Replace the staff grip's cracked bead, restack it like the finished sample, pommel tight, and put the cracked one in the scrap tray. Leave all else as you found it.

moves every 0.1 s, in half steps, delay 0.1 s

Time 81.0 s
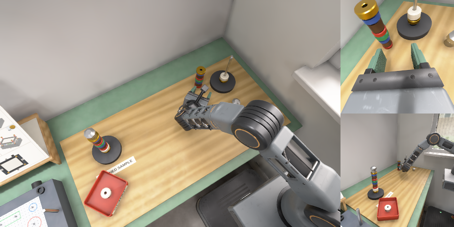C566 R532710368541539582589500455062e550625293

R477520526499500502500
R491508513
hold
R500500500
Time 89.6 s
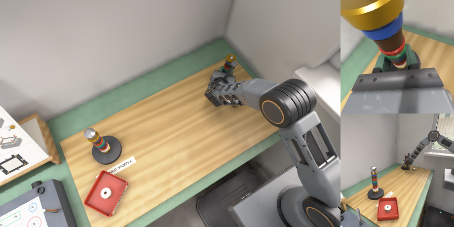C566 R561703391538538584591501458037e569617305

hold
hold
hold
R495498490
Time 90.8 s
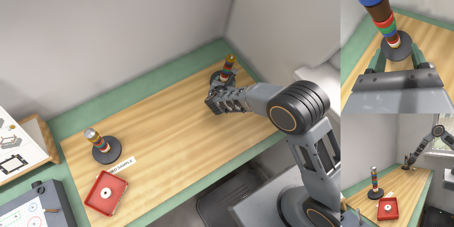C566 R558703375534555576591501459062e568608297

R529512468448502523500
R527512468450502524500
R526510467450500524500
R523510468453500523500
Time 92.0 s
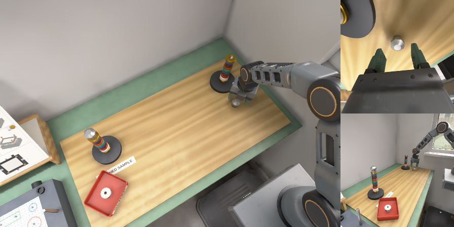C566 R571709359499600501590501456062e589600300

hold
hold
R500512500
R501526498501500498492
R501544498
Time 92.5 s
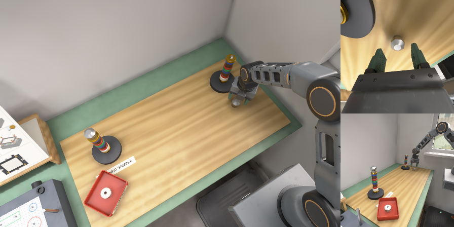C566 R571710358499600501590501456062e589601300

R501554498
R500546500
R500532500
R500516500500500500500
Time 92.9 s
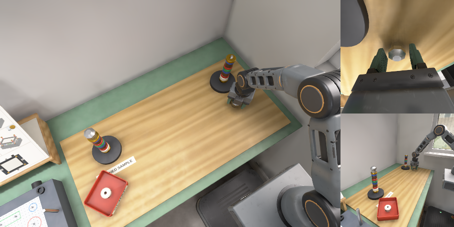C566 R571720358500600501590500456054e587606304

hold
hold
R500500500
hold
hold
R500500500500500500477
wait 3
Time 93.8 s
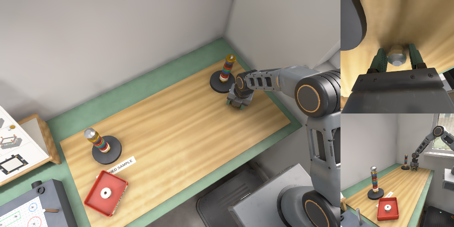C566 R571722358500600501590500456054e587607306

hold
hold
hold
hold
hold
R500500500500500500490
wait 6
R500486500
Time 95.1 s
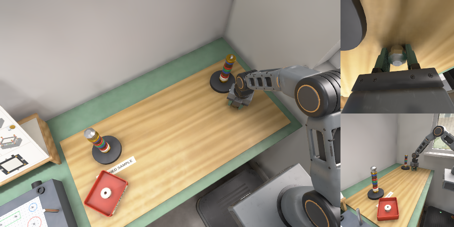C566 R571722358500600501590500456038e587607306

R497466501
R491436507500494500500
R482414512500488500500
R475400520500482500500
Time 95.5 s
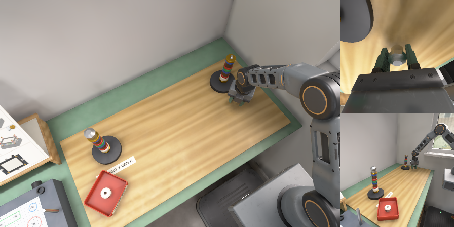C566 R570712359500600501591500459038e587604303

R469396525498476499500
R465394529498474499500
R466396534500474500500
R469398542499472502500
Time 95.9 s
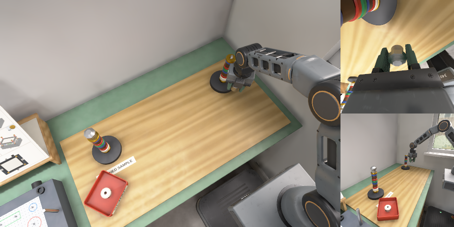C566 R563690364501600500597500475038e587597296

R474402550499470502500
R482414564500470500500
R492428576500470500500
R503458581500474500500
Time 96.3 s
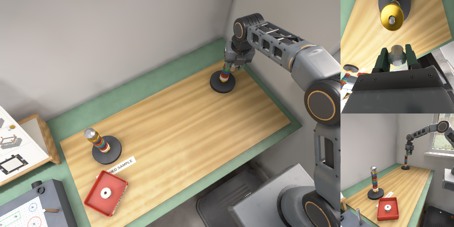C566 R558670376500600500600500497038e586599298

R512486575499480502500
R510510551502488501500
R507520526502494501500
R502514507
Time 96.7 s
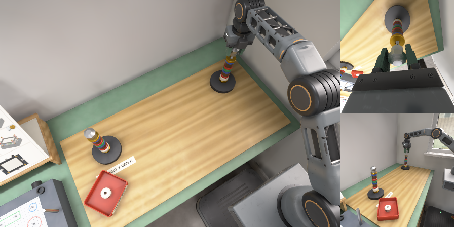C566 R560668389500600500599500510038e585611308

hold
R500500500
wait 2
R501504498
R501510498
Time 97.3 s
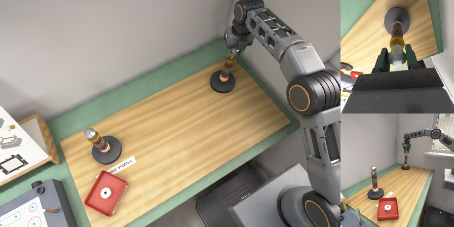C566 R560670390500600500599500511038e585613309

R501512498
R500514500
R500512500
R500510500
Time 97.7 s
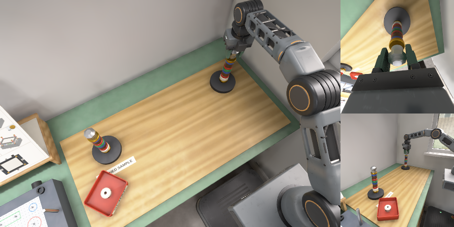C566 R560672389500600500599500511038e585613309

R500504500
hold
hold
R500502500500524500500
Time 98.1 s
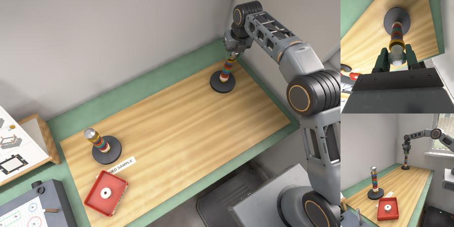C566 R560673389500600501599500511038e585613309

R500502500500554500500
R500502500500584500500
R500502500500602500500
R500502500500612500500
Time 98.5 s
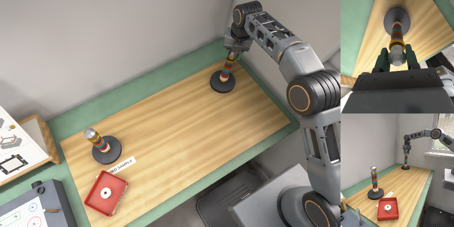C566 R560673389500600501597500475038e585612309

R500502500500614500500
R500502500500616500500
R500502500500614500500
R500502500500614500500
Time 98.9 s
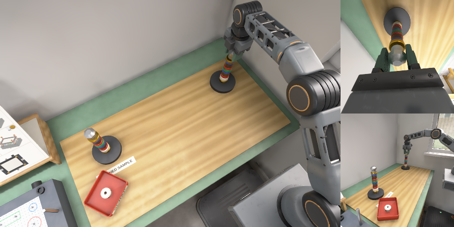C566 R560673389500600500538500407038e585613309

R500502500500614500500
R500502500500614500500
R500502500500614500500
R500502500500614500500
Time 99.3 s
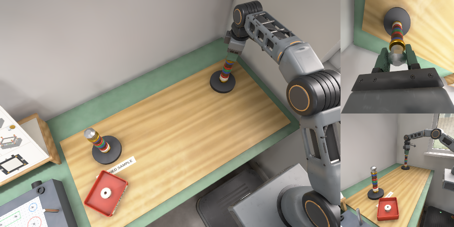C566 R560673389499600500457500410038e585613309

R500502500500614500500
R500502500501614498500
R500502500501614498500
R500502500500614500500
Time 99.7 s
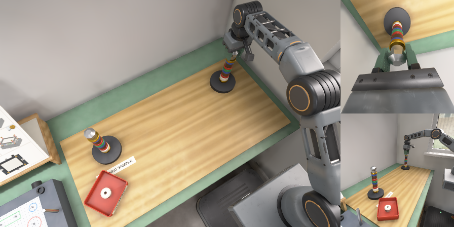C566 R560673389499600500408500462038e585613309

R500502500500614500500
R500502500501614498500
R500502500500614500500
R500502500500614500500
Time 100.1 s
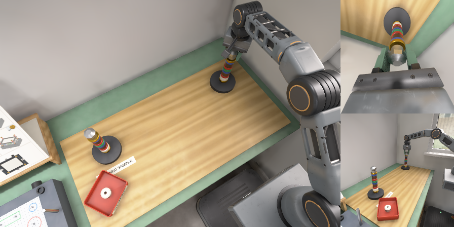C566 R560673389499600501415499552038e585612309

R500502500498614499500
R500502500498614499500
R500502500498614499500
R500502500500614500500
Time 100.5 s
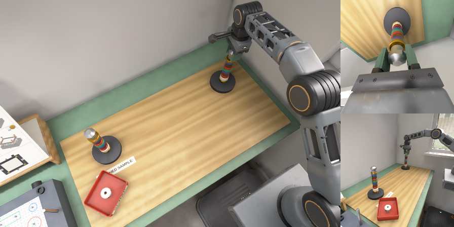C566 R560673389499600501482499598038e585612309

R500502500500614500500
R500502500498614499500
R500502500500610500500
R500502500500594500500
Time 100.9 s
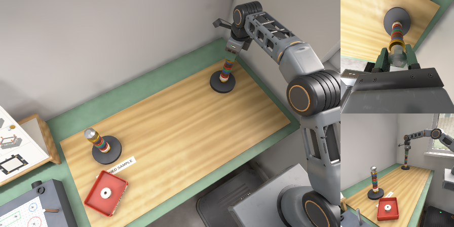C566 R560673389500600501561499579038e585612309

R500502500500570500500
R500502500500538500500
R500502500500514500500
hold
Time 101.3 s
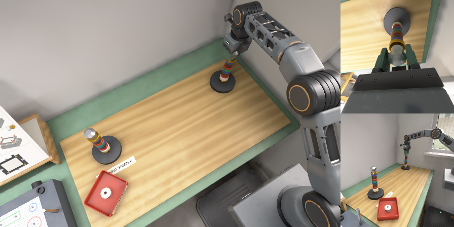C566 R560673389500600501588500547038e585612309

hold
R500502500500500500510
R500500500500496500508
R500500500500472500500
R499498502500446500500
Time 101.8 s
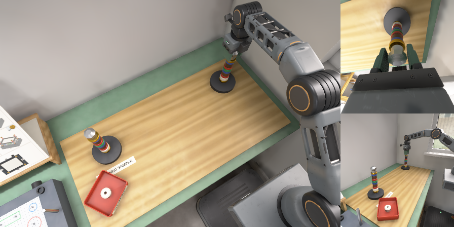C566 R560674389500600501587500549048e585612309

R499498502500418500500
R500500500500396500500
R500500500500388500500
R500500500500386500500
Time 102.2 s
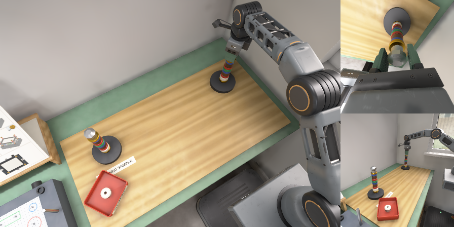C566 R560673389500600501550499587046e585613309

R500500500498386499500
R500500500498386499500
R500500500500386500500
R500500500499386502500
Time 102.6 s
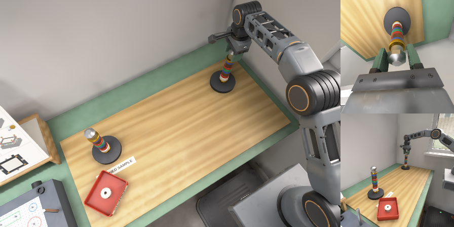C566 R560673389500600501460500591046e585613309

R500500500499386502500
R502500501500388500500
R500500500500386500500
R500500500500386500500
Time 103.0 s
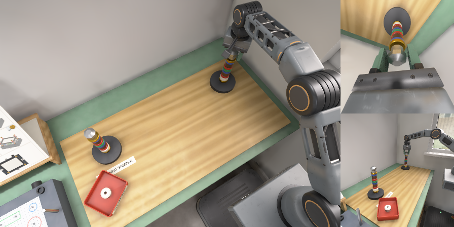C566 R560673389500600501405499532046e585613309

R500500500500386500500
R500500500500386500500
R500500500500386500500
R500500500500386500500
